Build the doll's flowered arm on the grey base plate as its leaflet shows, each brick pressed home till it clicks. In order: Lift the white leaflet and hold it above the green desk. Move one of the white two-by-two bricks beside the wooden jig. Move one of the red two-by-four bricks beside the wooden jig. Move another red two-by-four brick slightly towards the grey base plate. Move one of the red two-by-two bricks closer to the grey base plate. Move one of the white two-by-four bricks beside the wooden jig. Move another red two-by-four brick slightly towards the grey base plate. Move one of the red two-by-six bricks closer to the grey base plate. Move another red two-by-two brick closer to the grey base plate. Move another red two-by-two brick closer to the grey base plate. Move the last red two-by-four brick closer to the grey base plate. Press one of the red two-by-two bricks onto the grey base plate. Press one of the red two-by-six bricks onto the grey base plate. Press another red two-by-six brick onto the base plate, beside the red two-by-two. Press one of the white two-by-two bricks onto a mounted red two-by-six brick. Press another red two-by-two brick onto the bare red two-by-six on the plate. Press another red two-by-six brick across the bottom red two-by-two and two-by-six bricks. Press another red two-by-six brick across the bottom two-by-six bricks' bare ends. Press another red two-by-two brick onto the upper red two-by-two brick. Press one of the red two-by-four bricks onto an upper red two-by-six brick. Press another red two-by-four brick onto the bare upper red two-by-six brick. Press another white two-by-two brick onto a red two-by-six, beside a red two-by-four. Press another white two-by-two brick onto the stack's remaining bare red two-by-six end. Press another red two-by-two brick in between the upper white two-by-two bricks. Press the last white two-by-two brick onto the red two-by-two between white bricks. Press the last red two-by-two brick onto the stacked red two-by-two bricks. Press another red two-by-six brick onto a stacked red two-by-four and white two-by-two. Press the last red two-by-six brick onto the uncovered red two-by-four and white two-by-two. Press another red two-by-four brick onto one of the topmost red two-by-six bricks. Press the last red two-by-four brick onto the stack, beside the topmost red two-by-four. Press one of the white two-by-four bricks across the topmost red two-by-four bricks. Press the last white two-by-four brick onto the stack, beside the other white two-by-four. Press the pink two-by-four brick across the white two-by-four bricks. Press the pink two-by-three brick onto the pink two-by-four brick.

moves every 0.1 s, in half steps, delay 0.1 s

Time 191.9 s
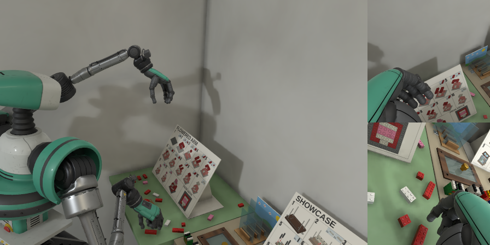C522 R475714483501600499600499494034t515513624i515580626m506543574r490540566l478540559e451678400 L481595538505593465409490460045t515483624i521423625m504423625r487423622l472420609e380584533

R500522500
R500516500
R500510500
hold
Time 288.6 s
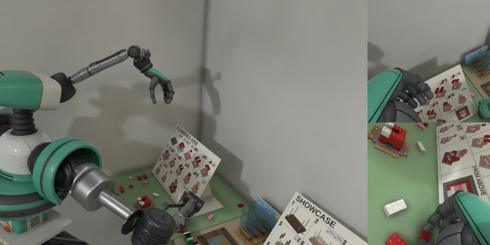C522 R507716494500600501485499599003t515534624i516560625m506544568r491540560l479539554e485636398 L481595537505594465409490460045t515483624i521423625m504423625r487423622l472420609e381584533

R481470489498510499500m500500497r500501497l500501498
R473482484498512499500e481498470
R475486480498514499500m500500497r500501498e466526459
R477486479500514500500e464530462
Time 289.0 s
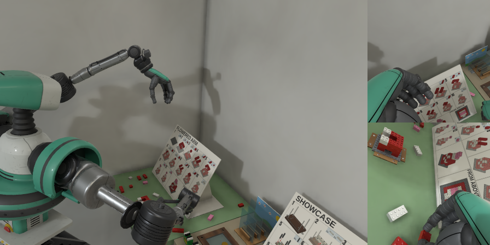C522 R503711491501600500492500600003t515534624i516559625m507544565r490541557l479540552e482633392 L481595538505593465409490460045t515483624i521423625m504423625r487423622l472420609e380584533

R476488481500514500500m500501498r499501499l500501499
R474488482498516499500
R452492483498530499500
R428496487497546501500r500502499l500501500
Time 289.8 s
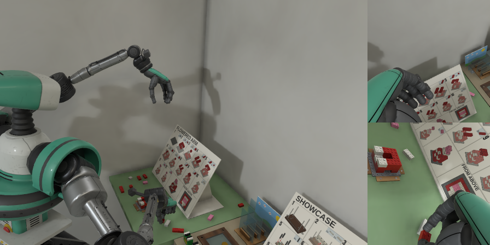C522 R483707494500600499540501592004t514534624i516560625m507545563r490543556l478542551e473649389 L481594537505594465409490460045t515483624i521423625m504423625r487423622l472420609e380584533

R453492570502542501500e483612583
R441494572500544500500e459628604
R428494573500552500500e444624628
R426492579500554500500e427608641
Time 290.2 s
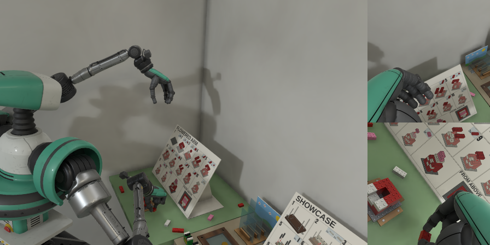C522 R472706509500600500569500573004t514534624i516560625m507545563r490543556l478542551e466674411 L481594537505594465409490460045t515483624i521423625m504423625r487423622l472420609e381584533

R437494581500550500500e424582641
R455502566500536500500
R475518538501520498500
R489520514501508498500
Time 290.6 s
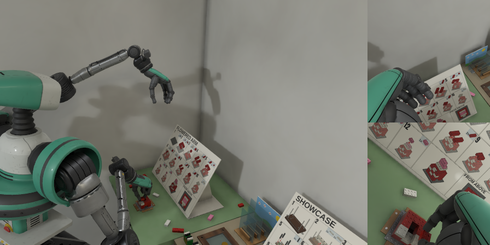C522 R460706524500600500588500547004t514534624i516560625m507545563r490543556l478542551e454686433 L481595538505593465409490460045t515483624i521423625m504423625r487423622l472420609e380584533

R496510502501502498500
R500502500
hold
hold
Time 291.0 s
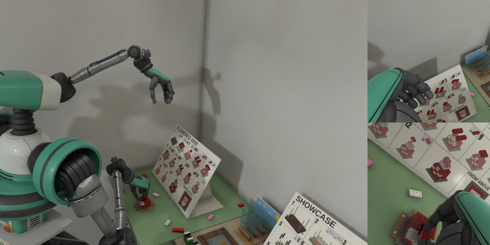C522 R459708525501600501589498546004t514534624i516560625m507545563r490543556l478542551e453686433 L481594537505594465409490460045t515483624i521423625m504423625r487423622l472420609e381584533

R499502497
R498506496500498500500
R499508497
R500508500498498499500
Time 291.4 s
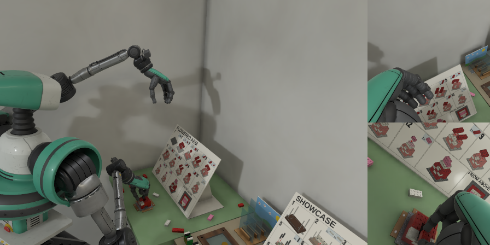C522 R459709524501600501589498546004t514534624i516560625m507545563r490543556l478542551e453686432 L481595537505593465409490460045t515483624i521423625m504423625r487423622l472420609e380584533

R499504502
R498504503
R500504500
R502502497
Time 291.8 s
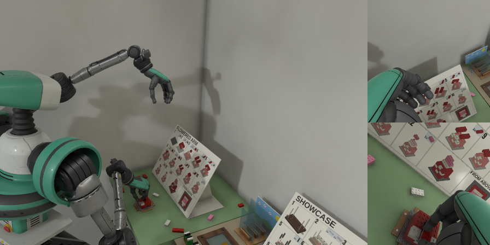C522 R459710525502600500588498547004t514534624i516559625m507545563r490543556l478542551e453686432 L481595537505593465409490460045t515483624i521423625m504423625r487423622l472420609e380584533

R503502495
R501502498
R500504500
R500506500
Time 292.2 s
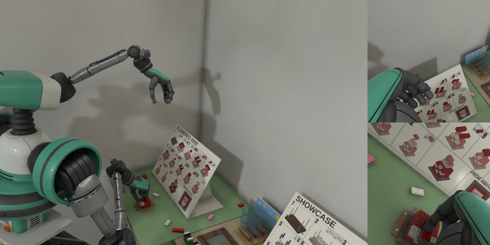C522 R459710524502600500588498547004t515534624i516559625m507545563r490543556l478542551e453686432 L481595538505593465409490460045t515483624i521423625m504423625r487423622l472420609e380584533

hold
hold
hold
R501506498
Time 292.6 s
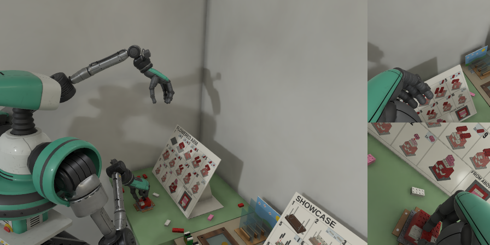C522 R459711525502600501588498547004t515534624i516559625m507545563r490543556l478542551e453686432 L481595537505593465409490460045t515483624i521423625m504423625r487423622l472420609e380584533

R499510497
R499510497499500502500
R501508498
R503508499
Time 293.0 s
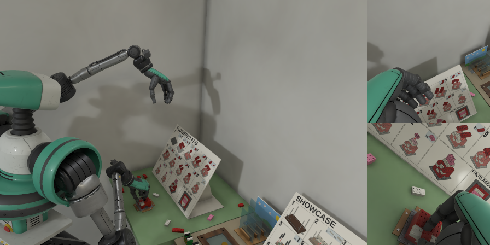C522 R459711525502600501588498547004t515534624i516560625m507545563r490543556l478542551e453686432 L481594537505594465409490460045t515483624i521423625m504423625r487423622l472420609e381584533

R504508500
R508506502
R507506504
R507506504500500500500
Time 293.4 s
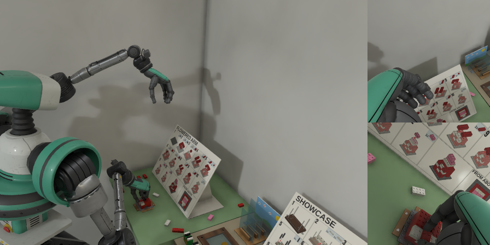C522 R460711525501600500588499547005t515532624i516558625m507545563r490543556l478542551e453686432 L481594537505594465409490460045t515483624i521423625m504423625r487423622l472420609e380584533

hold
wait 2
R502506501
R500504500
R498504499
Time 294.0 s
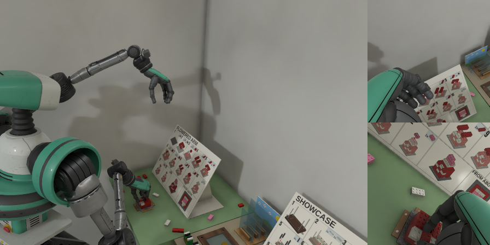C522 R460711525501600501588499547005t515532624i516557625m507545563r490543556l478542551e453686432 L481594537505594465409490460045t515483624i521423625m504423625r487423622l472420609e380584533

R497506498
R495506497
R495504497
R493504496
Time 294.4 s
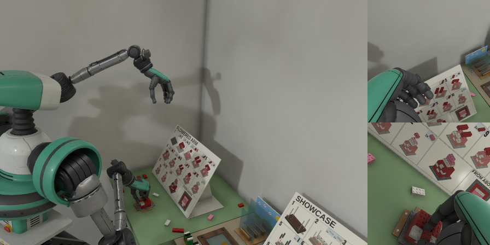C522 R459711525502600501588498547004t515534624i516559625m507545563r490543556l478542551e453686432 L481594537505594465409490460045t515483624i521423625m504423625r487423622l472420609e381584533

R493506496
Rt500510497i502489496
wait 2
R499504497
R501504498t499509498
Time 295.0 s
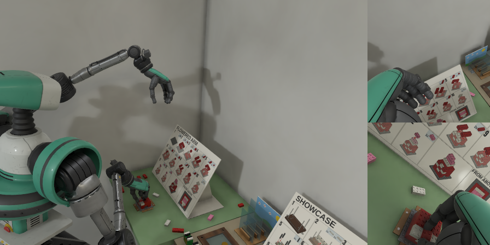C522 R459711524502600501588498547004t515534624i516560625m507545563r490543556l478542551e453686431 L481595537505594465409490460045t515483624i521423625m504423625r487423622l472420609e381584533

R502504501
R503504502
R504504500
R506504501
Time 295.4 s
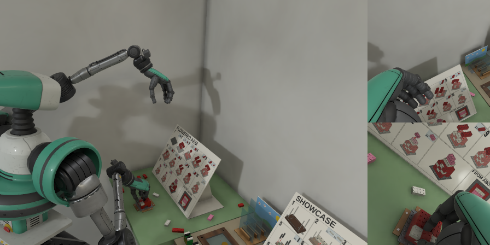C522 R459711525501600501588499547004t515533625i516559625m507545563r490543556l478542551e453686432 L481594537505594465409490460045t515483624i521423625m504423625r487423622l472420609e380584533

R507504504
R507504504
hold
Rt500512496i501492498
